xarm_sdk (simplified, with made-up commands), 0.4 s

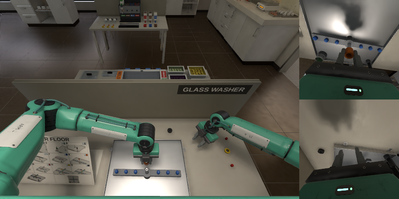R 481 -276 112, -14 32 -94, -92 -39 0, 39. L 354 14 170, -18 1 -98, 0 -100 -1, 26. Base. Head 0 48. Camera 134 -3 867, 67 0 -75, 0 -100 0
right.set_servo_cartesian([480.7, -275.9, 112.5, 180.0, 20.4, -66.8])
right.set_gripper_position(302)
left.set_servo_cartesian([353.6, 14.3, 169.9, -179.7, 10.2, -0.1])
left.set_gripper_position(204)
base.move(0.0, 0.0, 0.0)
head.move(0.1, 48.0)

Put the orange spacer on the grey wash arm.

right.set_servo_cartesian([506.4, -371.2, 102.4, 180.1, 20.1, -75.0])
left.set_servo_cartesian([348.7, 10.2, 164.3, -179.9, 10.2, -0.1])
left.set_gripper_position(0)
